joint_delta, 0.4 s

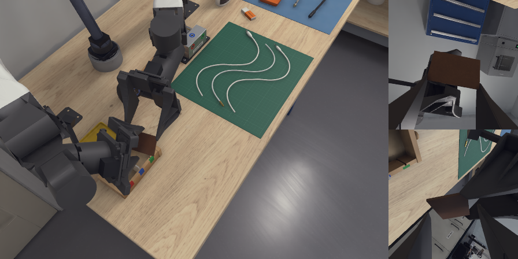R joints -13 -4 113 50 36 -2, 361 -232 166, 40 73 -55, -18 65 74, 66. L joints 54 23 103 -27 68 -3, 357 -203 174, 25 -96 -14, 97 25 0, 69. Camera 640 -403 717, -31 41 -86, 82 57 -2

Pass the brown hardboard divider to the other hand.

R480502478531498482500 L500500500500500499496
